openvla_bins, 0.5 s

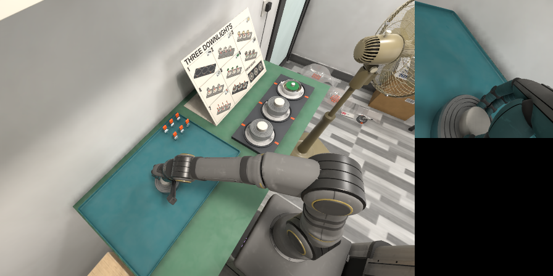R -146 144 675, 5 51 86, -89 -36 27, 33, tips 13 15 104, 20 61 105, 5 61 105. Base. Camera 688, -5 -51 -86

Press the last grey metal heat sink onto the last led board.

127 121 118 128 128 128 50 130 141 121 127 119 125 127 120 124 128 128 128
